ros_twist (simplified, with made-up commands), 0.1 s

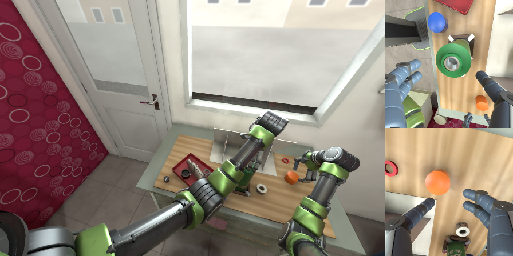R 548 -528 124, 0 0 -100, -100 -9 0, 48, tips 0 -33 145, 12 32 146, -12 32 146. L 518 -243 251, -23 8 -97, 92 -32 -24, 93, tips 0 56 146, 12 -55 147, -12 -54 147. Base. Camera 118 4 788, 75 6 -66, 8 -100 0

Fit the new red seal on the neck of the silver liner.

right_twist: {linear: {x: 0.188, y: -0.103, z: 0.003}, angular: {x: 0.02, y: 0.01, z: 0.05}}
right_gripper: {position: 0.048}
right_thumb: {thumb_x: 0.000, thumb_y: 0.000, thumb_z: 0.000}
right_index: {index_x: 0.000, index_y: 0.000, index_z: 0.000}
right_middle: {middle_x: 0.000, middle_y: 0.000, middle_z: 0.000}
left_twist: {linear: {x: 0.000, y: 0.000, z: 0.000}, angular: {x: 0.00, y: 0.00, z: 0.00}}
left_gripper: {position: 0.093}
left_thumb: {thumb_x: 0.000, thumb_y: 0.000, thumb_z: 0.000}
left_index: {index_x: 0.000, index_y: 0.000, index_z: 0.000}
left_middle: {middle_x: 0.000, middle_y: 0.000, middle_z: 0.000}
cmd_vel: {linear: {x: 0.000, y: 0.000}, angular: {z: 0.00}}
